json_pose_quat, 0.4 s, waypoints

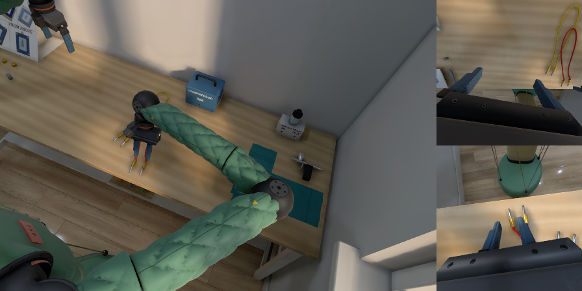R 539 23 85, -40 -14 -91, -33 95 0, 35. L 628 463 306, 0 0 -100, 0 -100 0, 110. Base. Camera 211 -423 952, 51 24 -82, 56 -82 11
{"right": {"position": [0.539, 0.023, 0.085], "rotation": [0.213, 0.161, -0.963, 0.036], "gripper": 0.035}, "left": {"position": [0.628, 0.463, 0.306], "rotation": [0.001, 1.000, 0.000, -0.001], "gripper": 0.110}, "base": [0.000, 0.000, 0.000]}

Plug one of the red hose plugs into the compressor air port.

{"right": {"position": [0.543, 0.026, 0.013], "rotation": [0.222, 0.165, -0.960, 0.038]}, "left": {"rotation": [0.000, 1.000, 0.000, -0.001]}}
